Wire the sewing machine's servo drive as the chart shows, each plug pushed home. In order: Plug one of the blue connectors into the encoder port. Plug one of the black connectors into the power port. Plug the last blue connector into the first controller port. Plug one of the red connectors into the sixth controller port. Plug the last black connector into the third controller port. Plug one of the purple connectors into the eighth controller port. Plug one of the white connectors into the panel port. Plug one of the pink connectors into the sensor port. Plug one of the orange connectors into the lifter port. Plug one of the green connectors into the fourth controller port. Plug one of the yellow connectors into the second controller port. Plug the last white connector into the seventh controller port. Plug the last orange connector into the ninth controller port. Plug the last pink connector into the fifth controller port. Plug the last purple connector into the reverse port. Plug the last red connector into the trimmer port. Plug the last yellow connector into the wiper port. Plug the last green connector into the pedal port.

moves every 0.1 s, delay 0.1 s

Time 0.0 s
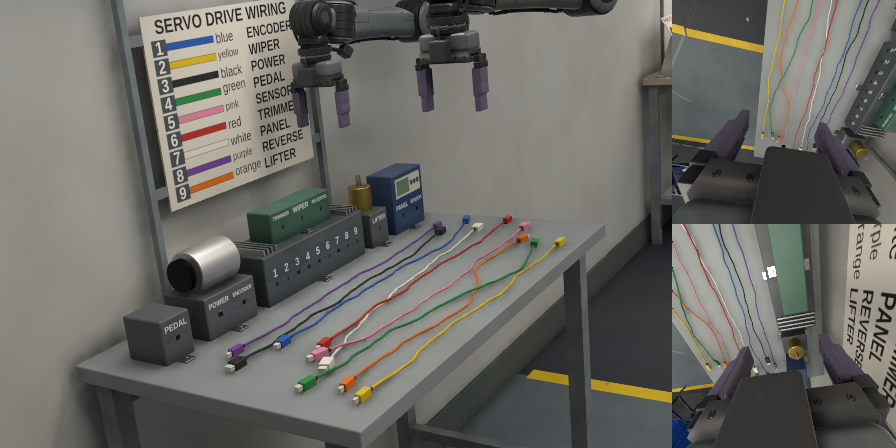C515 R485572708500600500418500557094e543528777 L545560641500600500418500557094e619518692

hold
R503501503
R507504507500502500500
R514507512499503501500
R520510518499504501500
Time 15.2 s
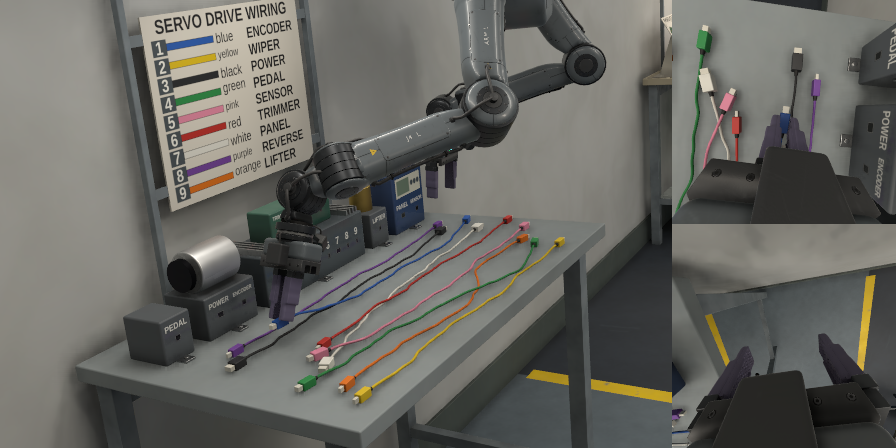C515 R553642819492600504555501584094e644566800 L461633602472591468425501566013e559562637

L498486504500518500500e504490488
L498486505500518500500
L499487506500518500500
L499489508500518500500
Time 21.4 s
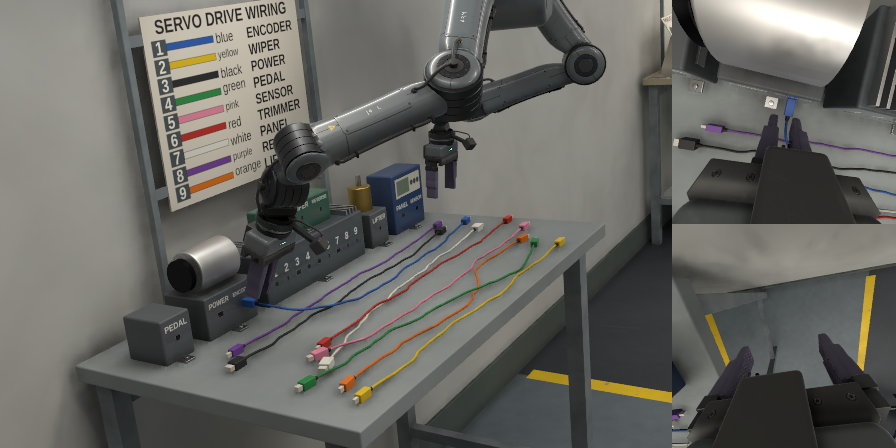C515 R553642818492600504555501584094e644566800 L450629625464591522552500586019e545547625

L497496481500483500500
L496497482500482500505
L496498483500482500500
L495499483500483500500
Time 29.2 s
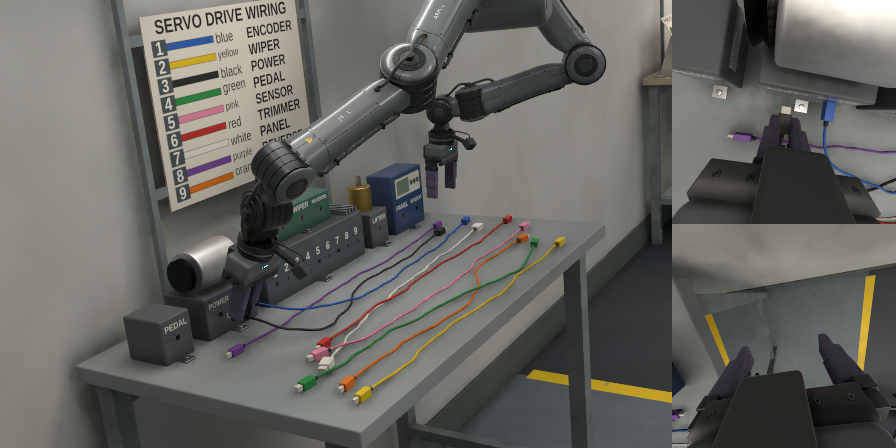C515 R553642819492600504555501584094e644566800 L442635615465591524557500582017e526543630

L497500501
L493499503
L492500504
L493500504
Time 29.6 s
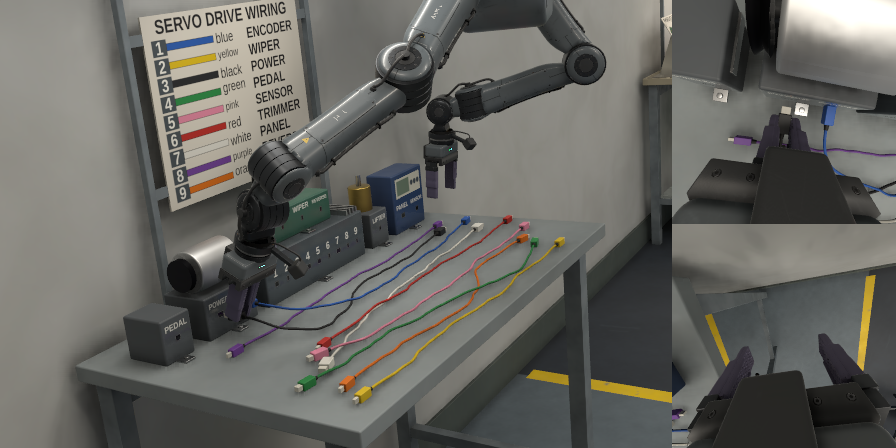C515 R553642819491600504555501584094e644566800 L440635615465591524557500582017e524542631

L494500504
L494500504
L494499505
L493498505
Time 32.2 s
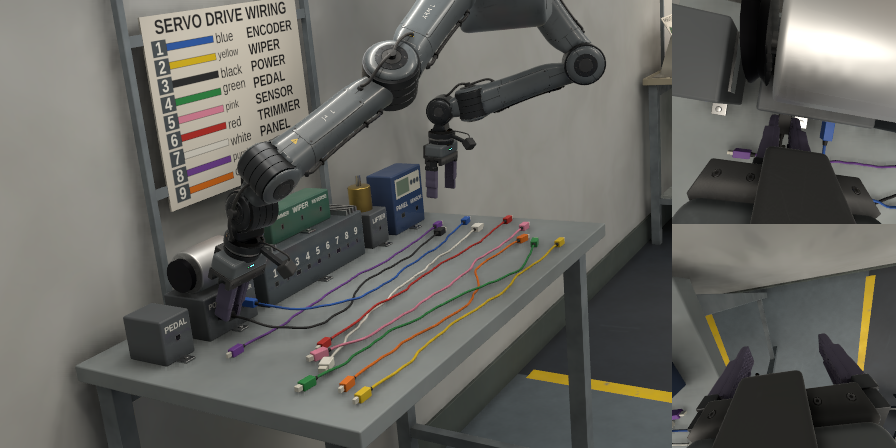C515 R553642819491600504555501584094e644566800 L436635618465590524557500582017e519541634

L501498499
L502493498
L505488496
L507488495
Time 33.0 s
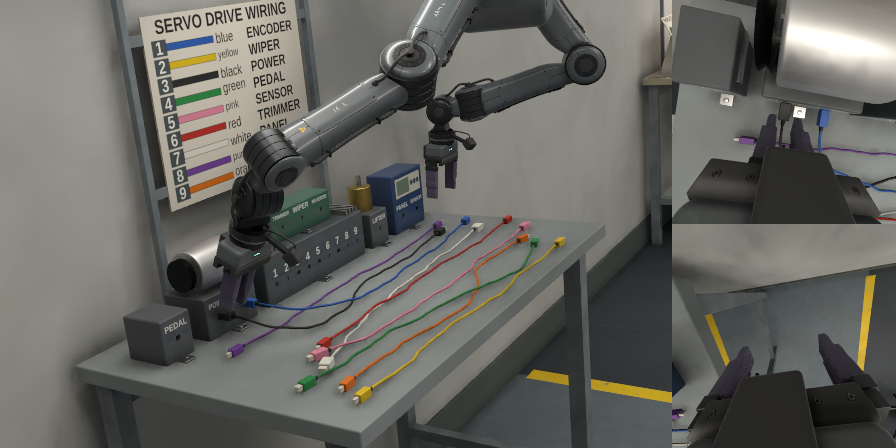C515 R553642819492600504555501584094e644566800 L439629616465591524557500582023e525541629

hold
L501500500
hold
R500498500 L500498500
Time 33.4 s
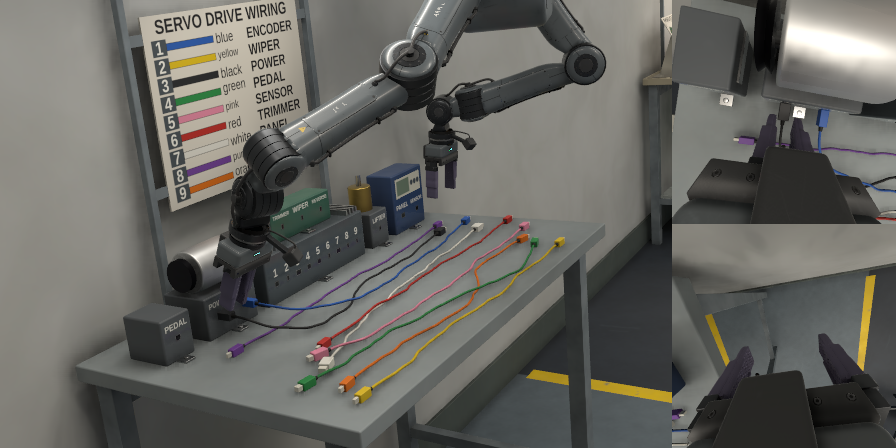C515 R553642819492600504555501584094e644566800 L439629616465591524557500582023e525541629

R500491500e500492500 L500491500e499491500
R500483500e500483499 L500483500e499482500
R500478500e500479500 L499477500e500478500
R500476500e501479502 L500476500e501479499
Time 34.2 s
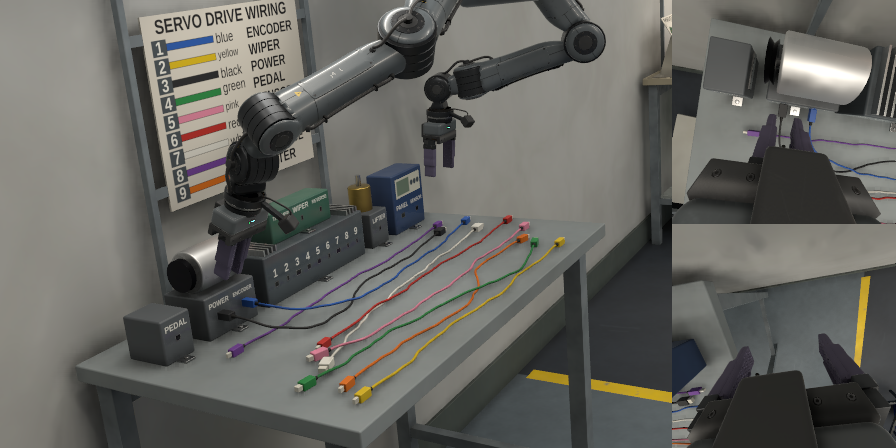C515 R553627819491600504555501584094e644553800 L439615615465591524557500582023e526528629

hold
hold
hold
hold
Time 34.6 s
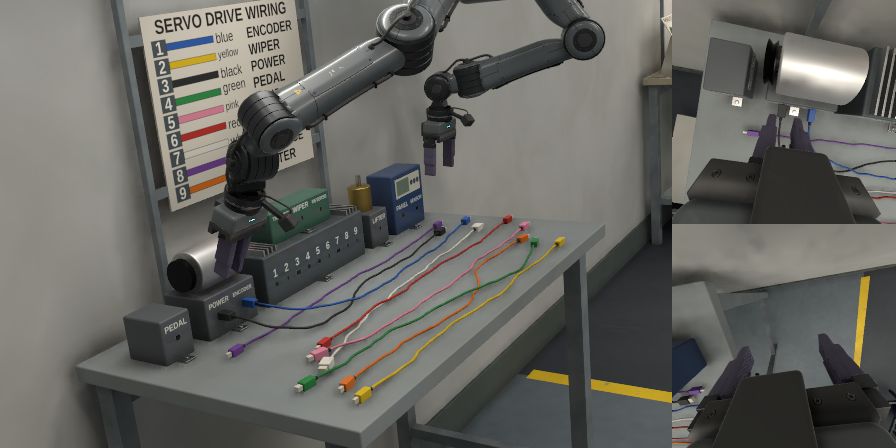C515 R553627819492600504555501584094e644551800 L439615616465591524557500582023e525527629

L505500505500501500500
L511500512500503500500
L520501520500504500500
L526501527500505500500
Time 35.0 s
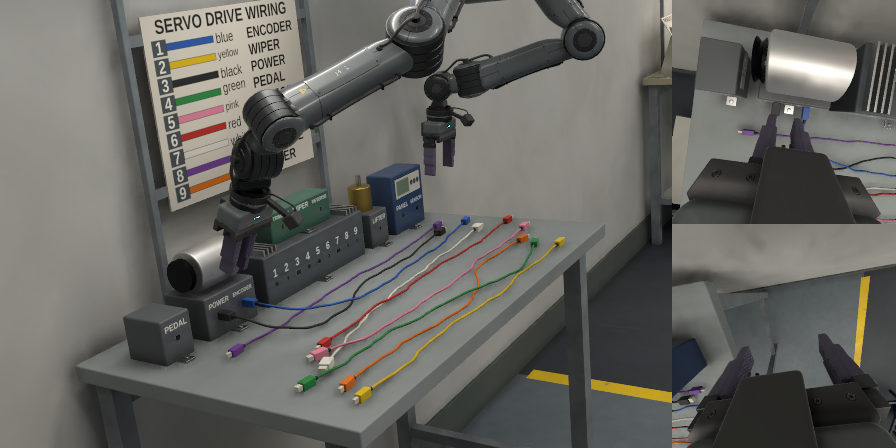C515 R553627819492600504555501584094e644551800 L442614620466591525559500580023e529528628

L531502533500508500500
L534502536500509500500
L536502537501510500500
L536503538501511500500
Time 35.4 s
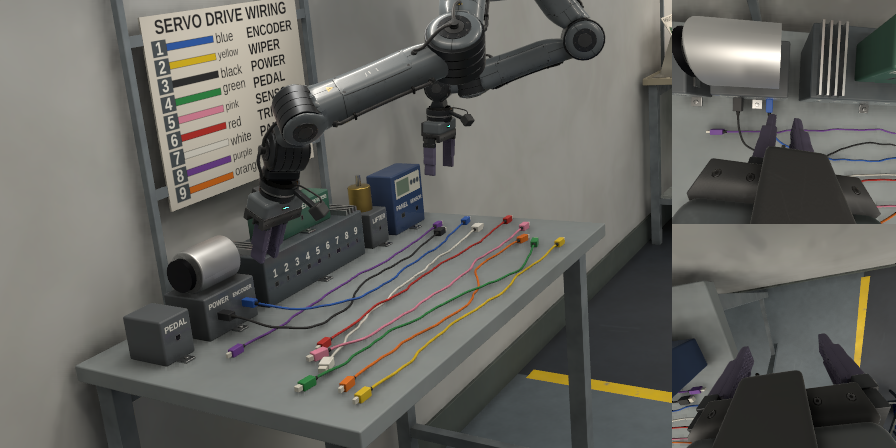C515 R553627819492600504555501584094e644551800 L456615635469591528569501573023e546532625

L536502538500511500500
L536502538500511500500e526507501
L536502538501512499500
L536502538501512499500
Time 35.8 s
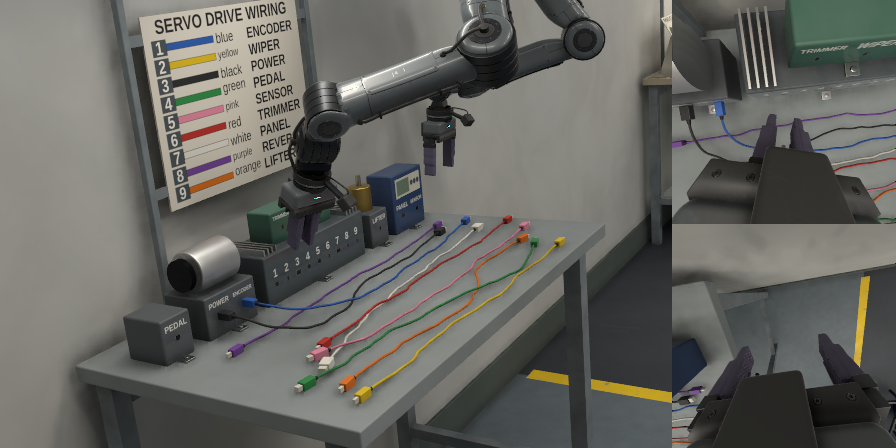C515 R553627819492600504555501584094e644551800 L471616653474591533580501560023e559535624

L536502538501513500500
L537503538500513500500
L537503538500513500500
L536502537501513500500
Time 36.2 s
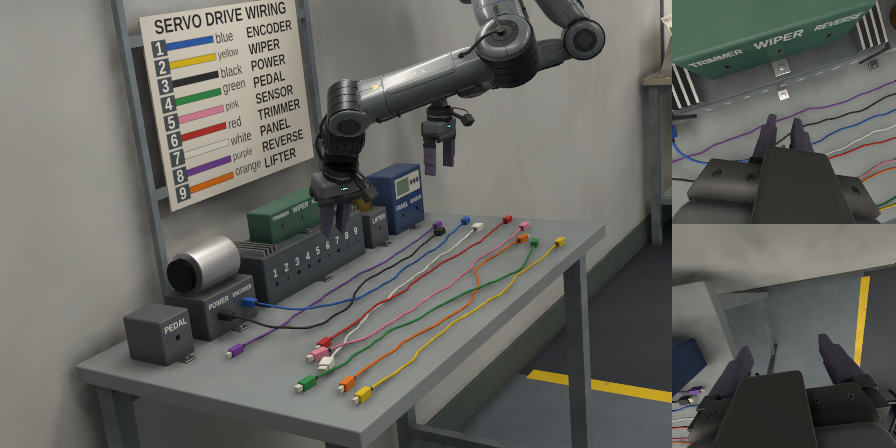C515 R553627819492600504555501584094e644551800 L487617671482591537590500543023e567536625

L536502537501514500500
L536502537500514500503
L536502538500513500500e509507507
L537502537500513499500e508508508
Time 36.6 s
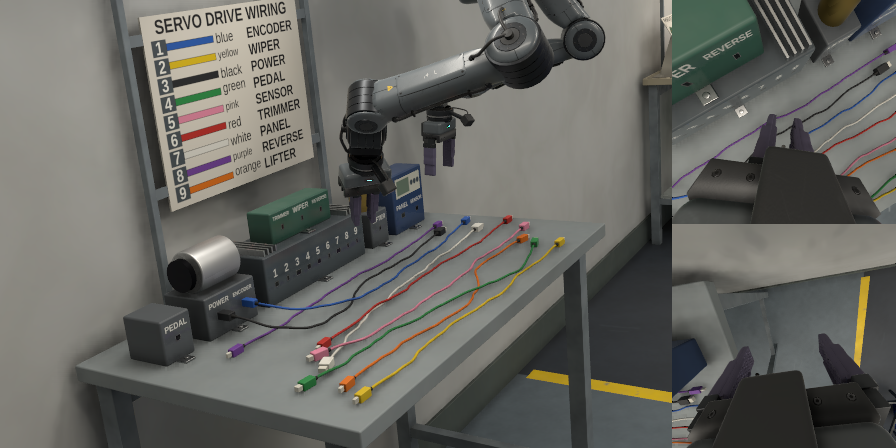C515 R553627819492600504555501584094e644551800 L502618689490591541597501523023e572537627

L537502537500513499500e506508508
L536502537500513500500e505508509
L536502537501513500500e505510511
L536502537501513500500e504512513
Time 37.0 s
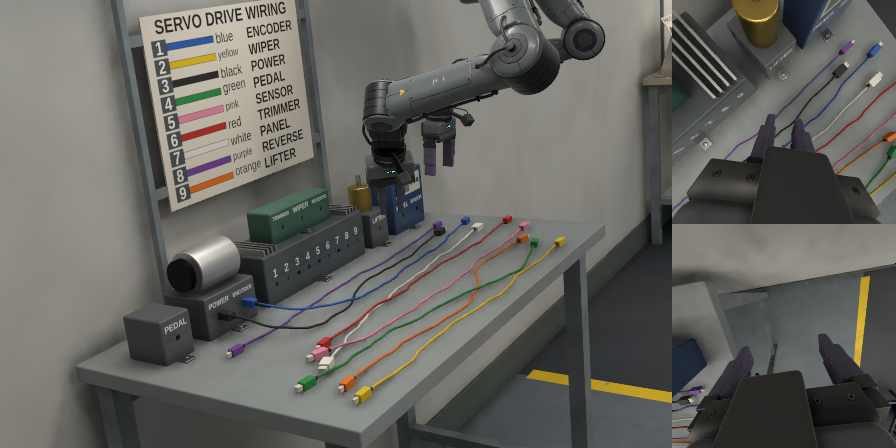C515 R553627819492600504555501584094e644551800 L518619707499591542600500503026e575541631

L537502537500513500500e504513515
L537502536500512500500e505513517
L536503536500511500500e506514519
L536505536500511500500e507514521
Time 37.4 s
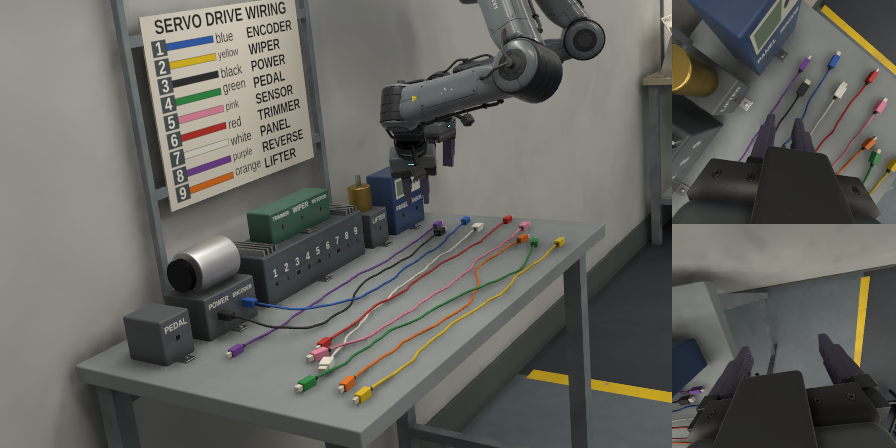C515 R553627819492600504555501584094e644551800 L533620724506591541599500484026e577546637

L536508536500511500500e508513522
L535512536500510499500e509513523
L533517533500509499500
L531521530500509500500
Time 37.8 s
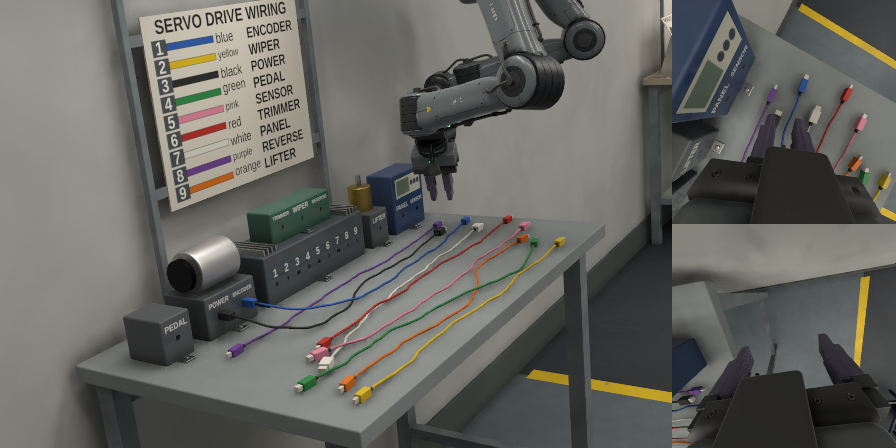C515 R553627819492600504555501584094e644551800 L548625741514591540595500468026e580553648

L525521525500507500500
L520518519500505500500
L514513513
L509508509501501500500
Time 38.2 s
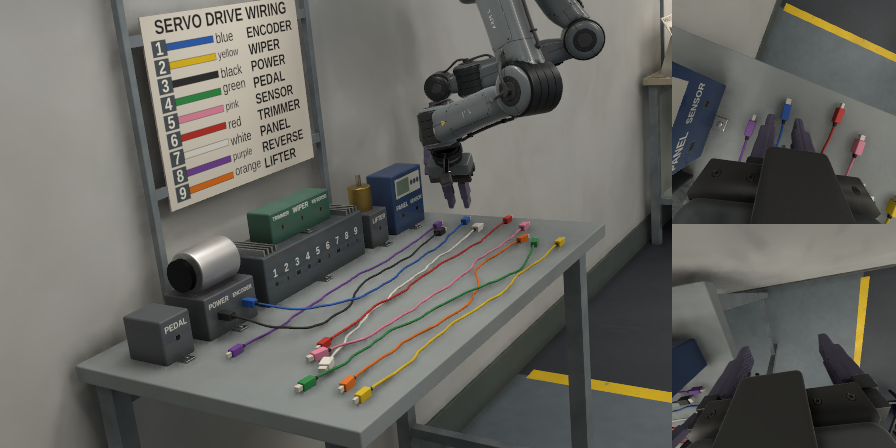C515 R553627819492600504555501584094e644551800 L558634752518591538591499459026e581556655

L505505506
L503503503
hold
hold
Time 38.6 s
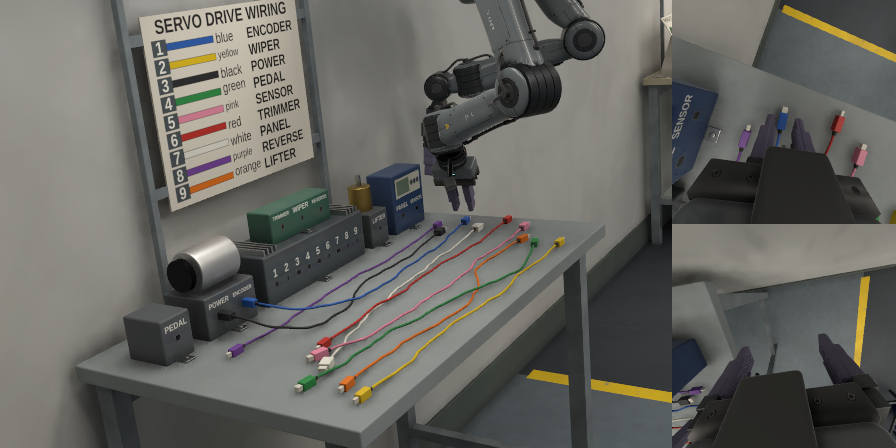C515 R553627819492600504555501584094e644551800 L560636754518590539591500458026e581557657

hold
L499505500500502500500
L500510501500504500500
R500500500 L500513501500504500500
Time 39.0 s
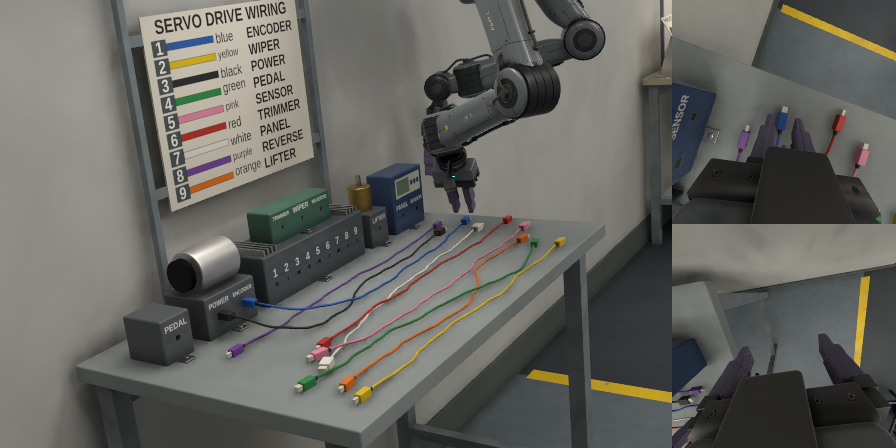C515 R553627819492600504555501584094e644551800 L560637754519590538590500456026e581557657

L500514500500503500500
L500512499
L499508500
hold
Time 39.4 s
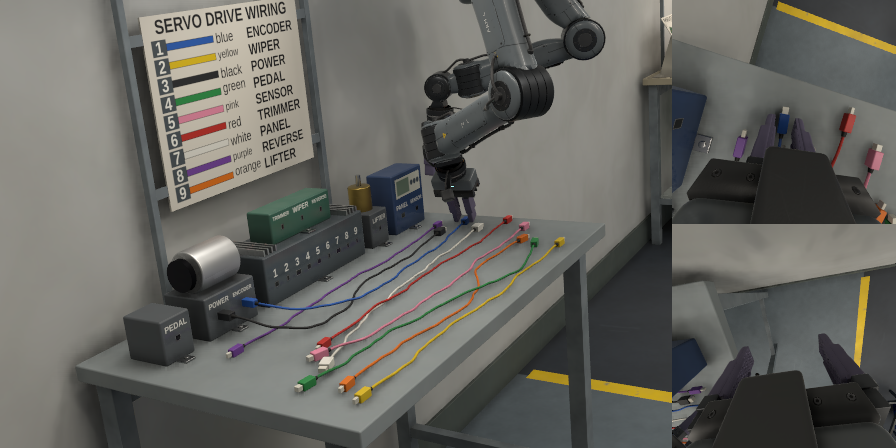C515 R553627819492600504555501584094e644551800 L560643754520590538588500453026e578558659

L500501500
L500500499500500501474
hold
hold
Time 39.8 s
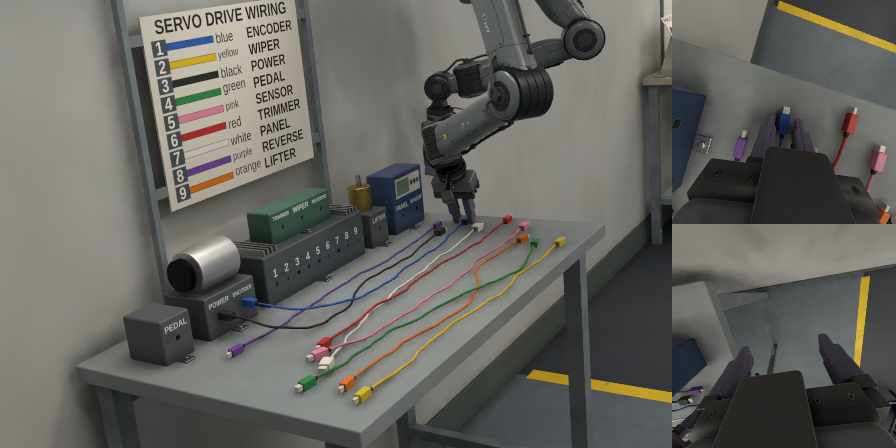C515 R553627819492600504555501584094e644551800 L560643754519591538588500453026e578558659

hold
hold
hold
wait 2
L499492499
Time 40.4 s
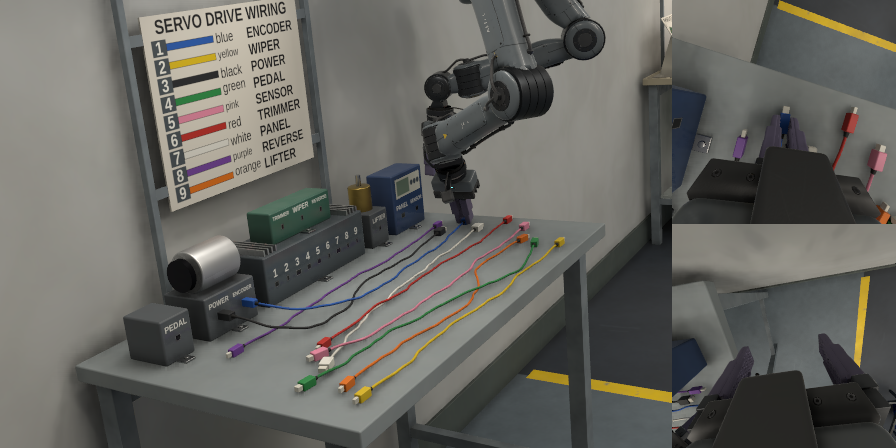C515 R553627819492600504555501584094e644551800 L560643754519591538588500453013e578558659

L497483497
L493473494500497500500e509496494
L489466490500493499500
L482467479499490499500
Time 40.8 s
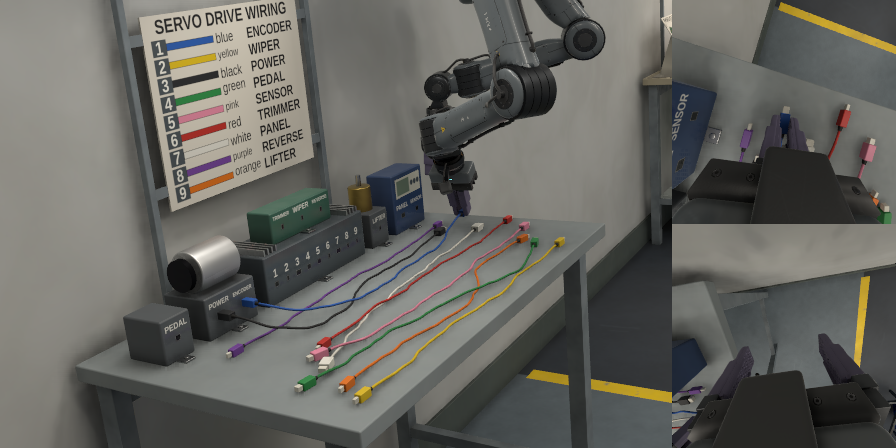C515 R553627819491600504555501584094e644551800 L558636753519591538589501455013e580557657

L474474468499489500500
L469484461500488500500
L466493459500486500500
L465499458500485500500
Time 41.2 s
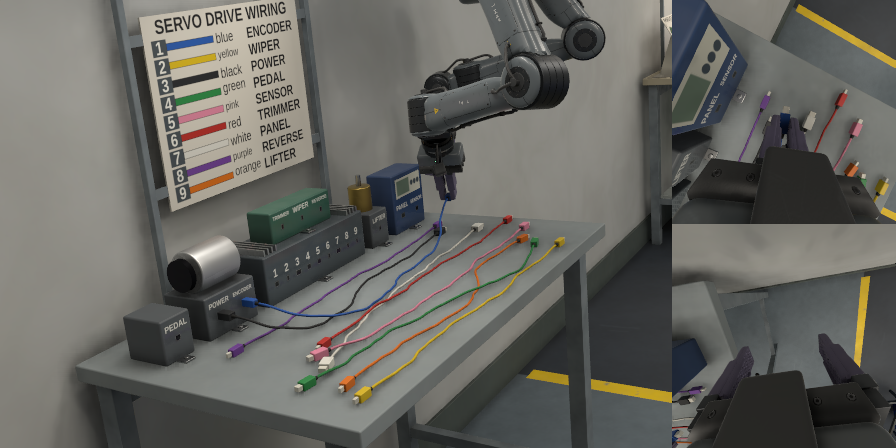C515 R553627819491600504555501584094e644551800 L548624739512591540596500471013e583552647

L466501458500484500500e503482477
L466501458500484500500e505482480
L465502457500483500500e503483481
L464502457500483500500e503485484
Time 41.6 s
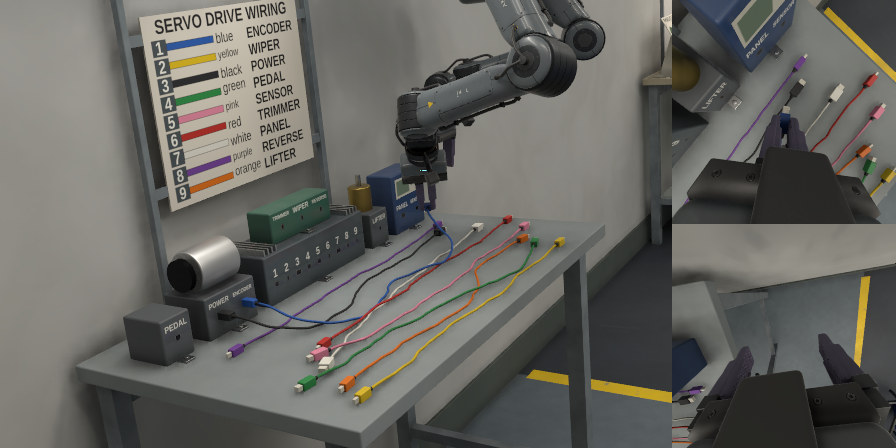C515 R553627819492600504555501584094e644551800 L534624720503591542600500494013e584544637

L465501457500483501500
L466501457499482501500
L466502457500482500500
L466502458500483500500
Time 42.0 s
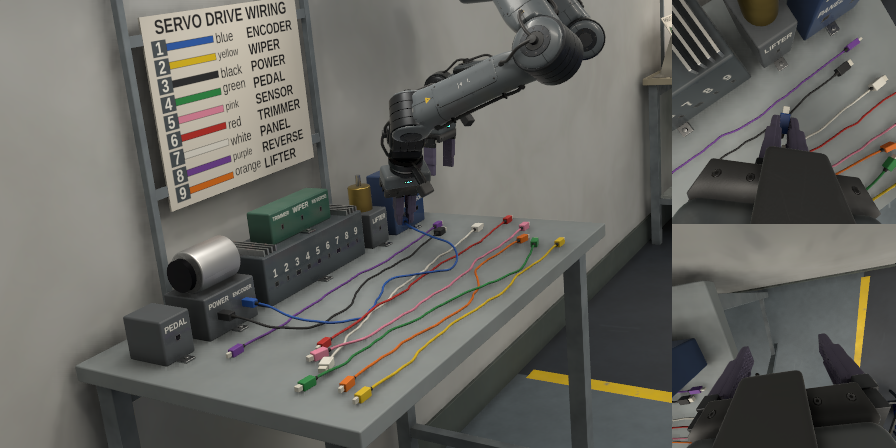C515 R553627819492600504555501584094e644551800 L520625699491591541598500522013e585538630

L466501457499483500500
L466501457499483500500
L466501457500483500500
L465501457500483500500
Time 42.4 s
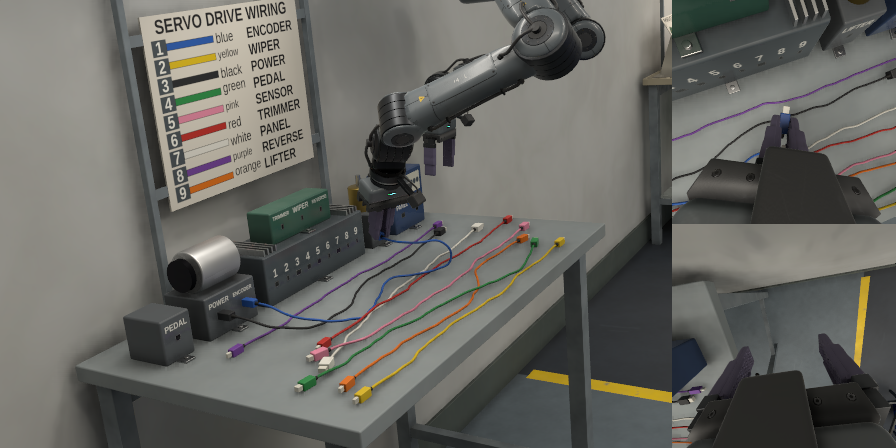C515 R553627819491600504555501584094e644551800 L505625679481591537588500547013e584535628

L465502457500484501500
L465502458500485501500
L464503460499486500500
L460507466499487500500
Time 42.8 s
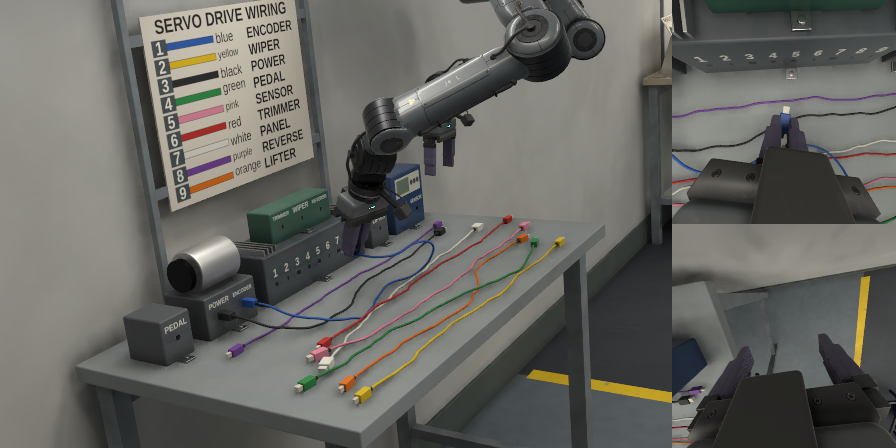C515 R553627819492600504555501584094e644551800 L491626659471590532574500567013e579535626

L457511474500488500500
L461513487500490500500
L467513498499493500500
L477512504499496500500
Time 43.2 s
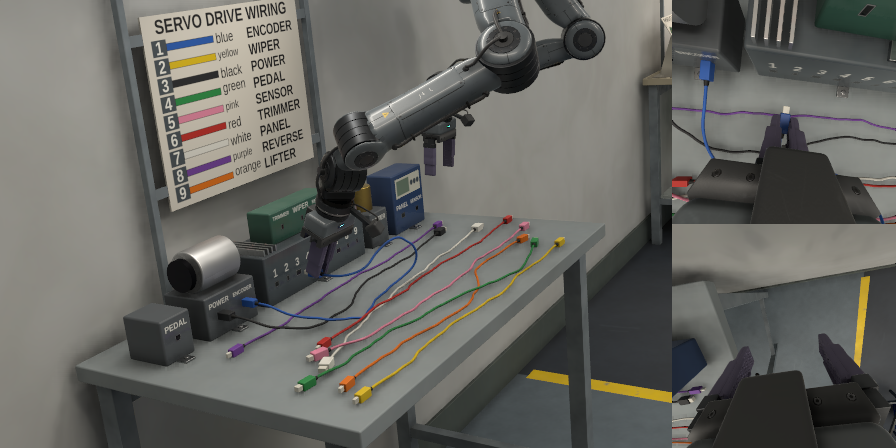C515 R553627819491600504555501584094e644551800 L473630647466590526560499580013e566539628

L485509505500498500500
L491505504500499500500
L495502502
hold
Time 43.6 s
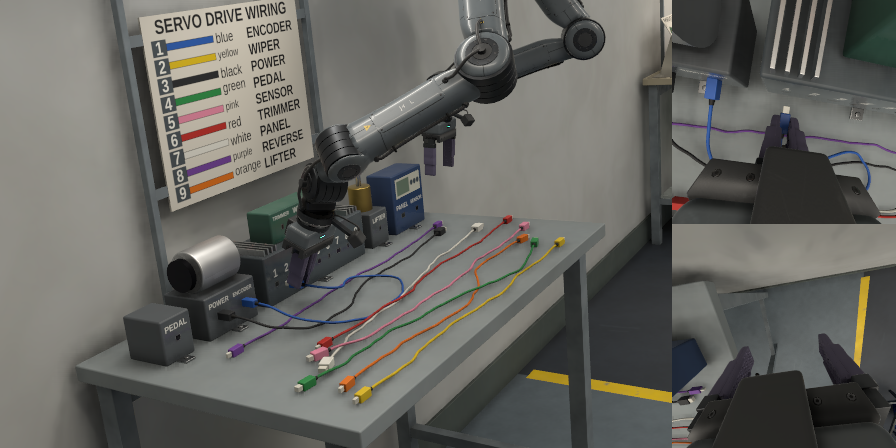C515 R553627819491600504555501584094e644551800 L465634648466591524557500582013e558543632

hold
hold
hold
L497501501
L493501502
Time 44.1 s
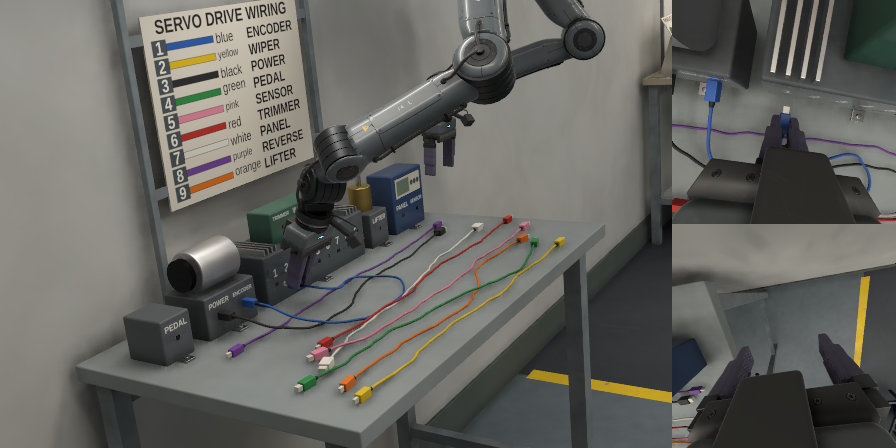C515 R553627819492600504555501584094e644551800 L465635648466591524557500582013e558543632

L492500504
L493500504
L494501504
L494500504
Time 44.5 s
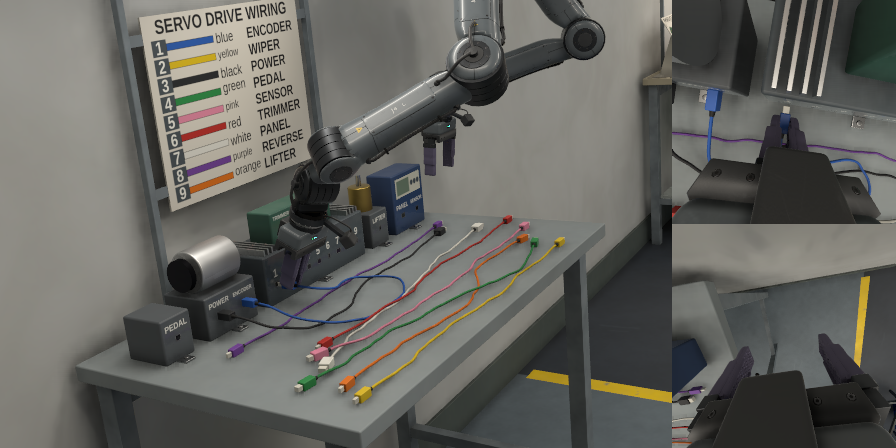C515 R553627819491600504555501584094e644551800 L462635649466591524557500582013e555543633

L494499505
L494499506
L494499505
L494499505
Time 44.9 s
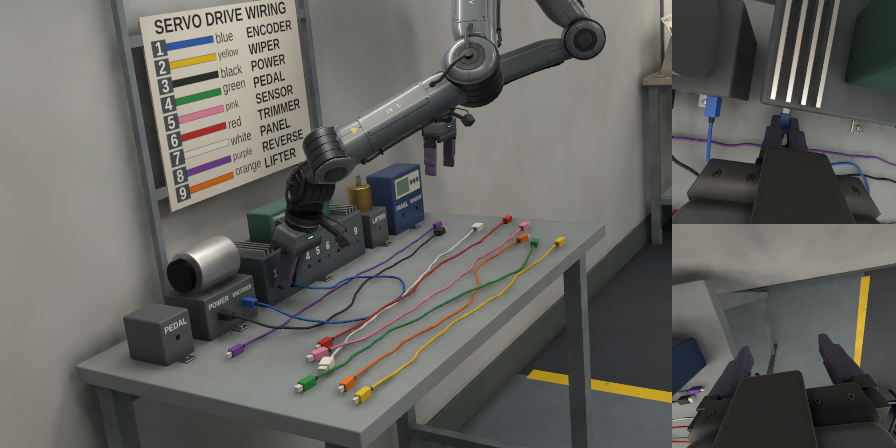C515 R553627818492600504555501584094e644551800 L460635650466591524557500582013e553544634

hold
hold
L493500506502500503500
L491500507503500504500
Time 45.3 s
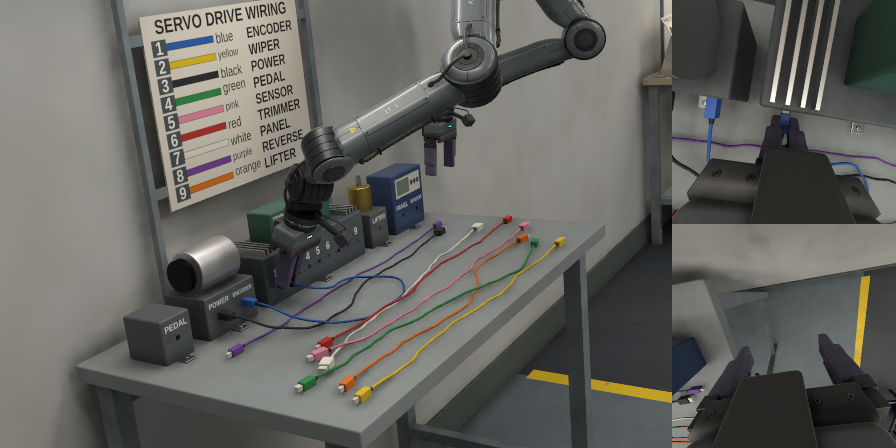C515 R554627818492600504555501584094e644551800 L460635650466591523557500582013e553544634

L490500509503500504500
L488500510
hold
hold
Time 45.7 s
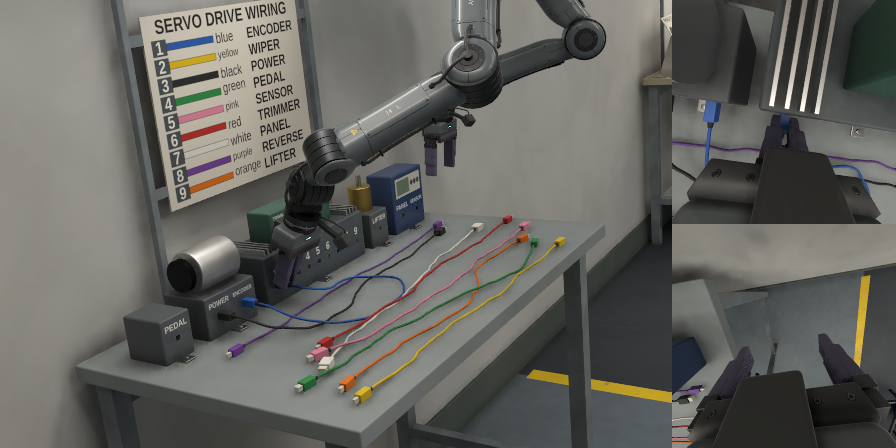C515 R554627818492600504555501584094e644551800 L459635651464590525557500582013e553544635

L496500503500500501500
L501500500499500499500
L502500499
hold
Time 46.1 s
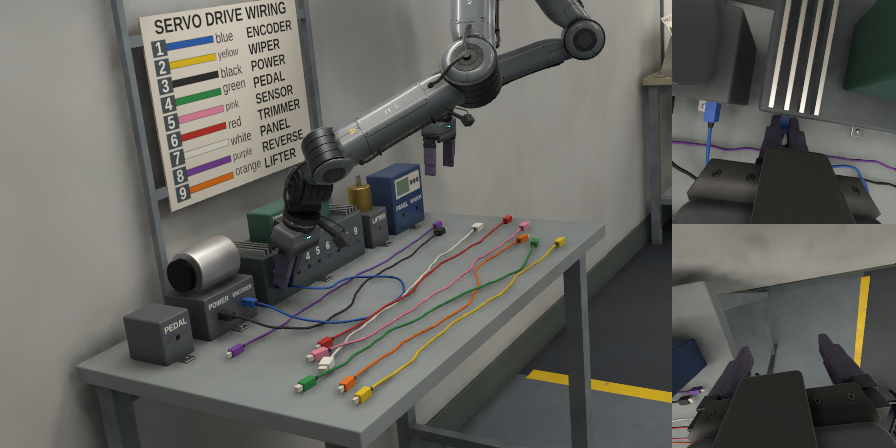C515 R553627819491600504555501584094e644551800 L459635651465591524557500582013e553544634

hold
L501500500500500499510
L502500499500500499506
hold
hold
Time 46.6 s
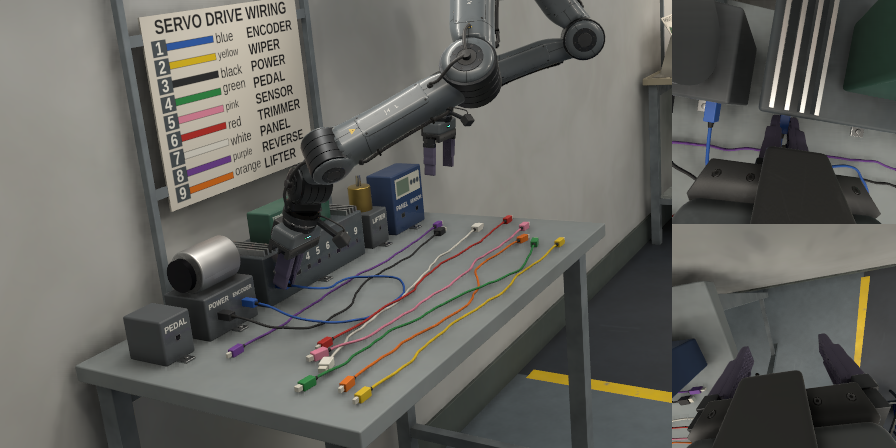C515 R553627819491600504555501584094e644551800 L459635651465591524557500582014e553544634

L501496499
L504490497e508499496
L510482494500501500500
L517474492500503500500
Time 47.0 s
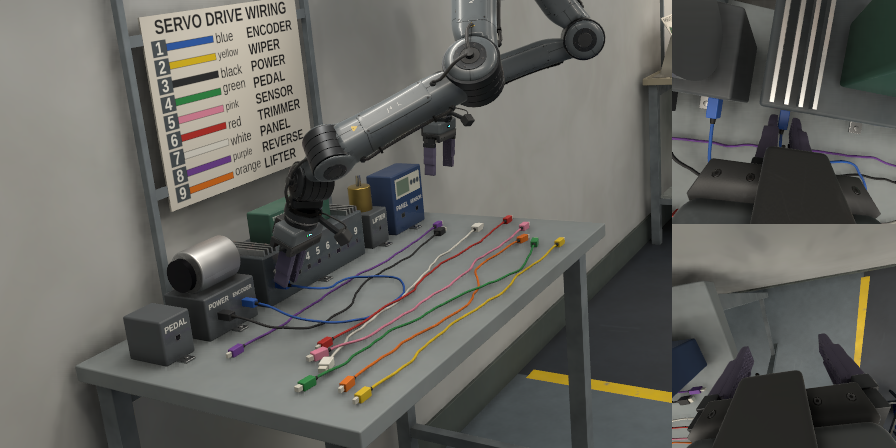C515 R553627819491600504555501584094e644551800 L460633650466591524557500582019e555544633

L525472499500506500500
L536480513500509500500
L543489526500512500500
L544495533501513500500
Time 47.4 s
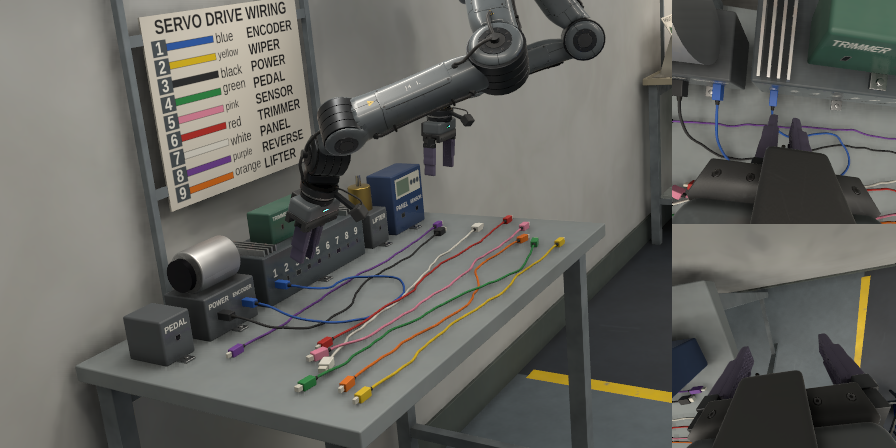C515 R553627818491600504555501584094e644551800 L472622651468591526564500577019e566538627

L543498534501514500503
L543500534500515500500
L543501534500515500500
L542501534501516500500
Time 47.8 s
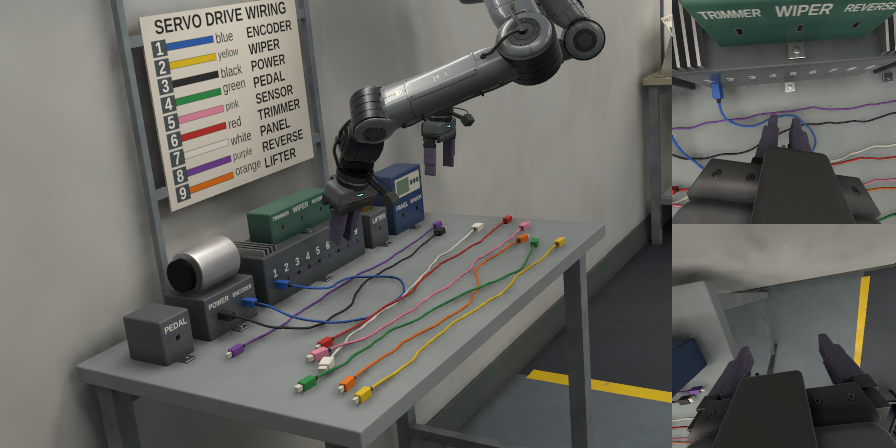C515 R553627819492600504555501584094e644551800 L490621667474591533579501561019e578536626

L542500534501517499500
L543500534500517499500e514499503
L543500534500517500500e514500504
L543501534500517500500
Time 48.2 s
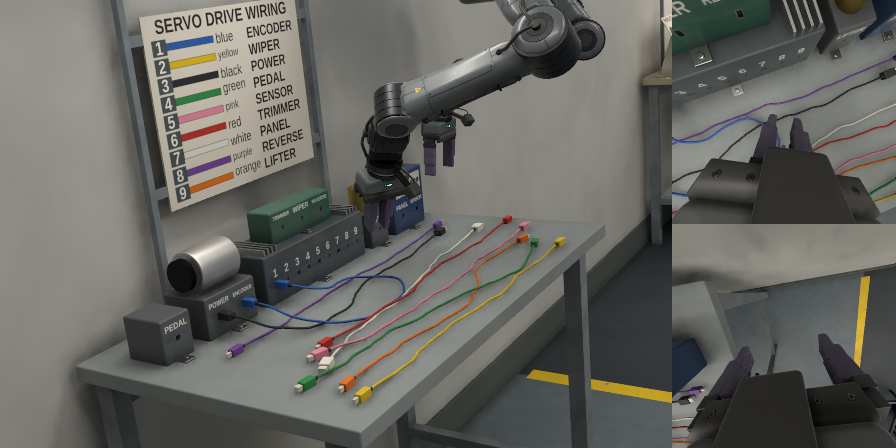C515 R553627819492600504555501584094e644551800 L508621684483591538592500540022e585534627

L542500533500517500500
L543499533501518500500
L543500534501518500500
L543500533500517500500
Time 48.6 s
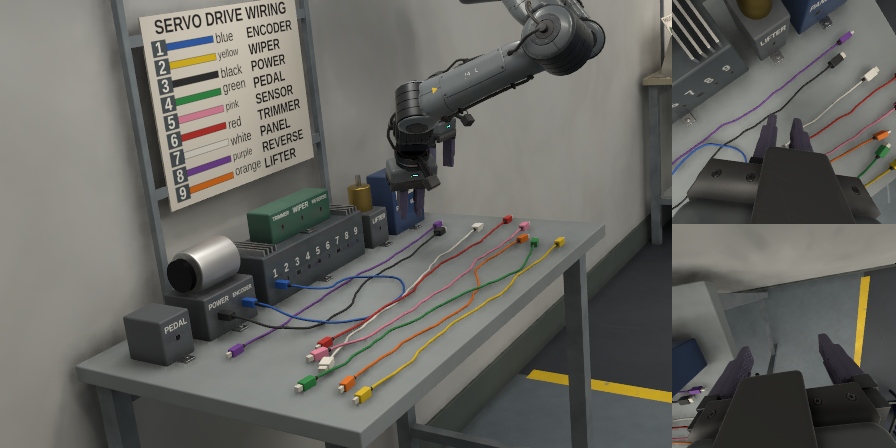C515 R553627819492600504555501584094e644551800 L527621700494591542599500513022e589534629

L542500533500517499500
L543500533500517499500
L542500533500516500500e510510514
L543501532500516500500e512511517
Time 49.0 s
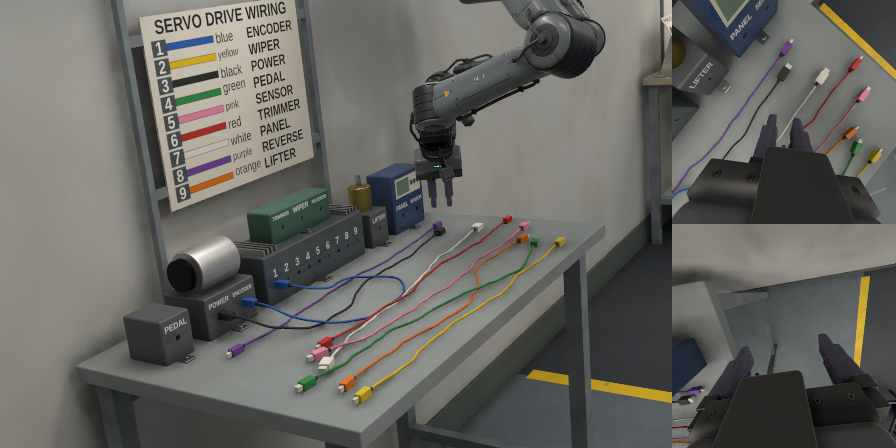C515 R553627819492600504555501584094e644551800 L545621716506591542599500487022e591537632

L543503532500515500500
L542506532500514500500
L541511530500513500500
L539518528500512500500
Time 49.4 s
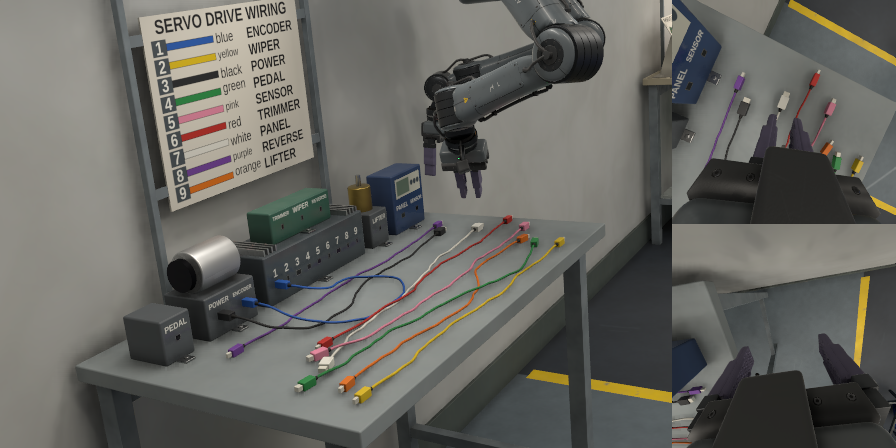C515 R553627819492600504555501584094e644551800 L564622732515591539593500464022e596542640

L535521524500511499500
L527521519501509500500
L520518513501506500500
L514513508500503500500
